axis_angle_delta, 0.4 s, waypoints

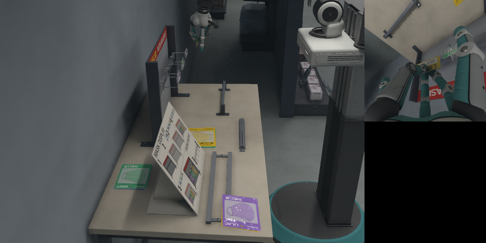R 653 -86 411, 19 -19 -96, 98 -8 21, 0, tips 0 -5 145, 90 -29 145, 6 8 147, -6 7 147, -96 -31 142. Base. Camera 589 1931 1057, 7 -87 -48, -100 -6 -5

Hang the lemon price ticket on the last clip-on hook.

position: 5.1 -8.1 0.4; rotation: -0.31 -0.92 0.25 0.5; gripper: 0.0; thumb: 0.0 0.7 -0.4; index: 0.0 0.0 0.0; middle: -0.7 -0.9 -0.7; ring: 0.6 -0.7 -0.5; little: 0.0 0.0 0.0
base: 0.0 0.0 0.0
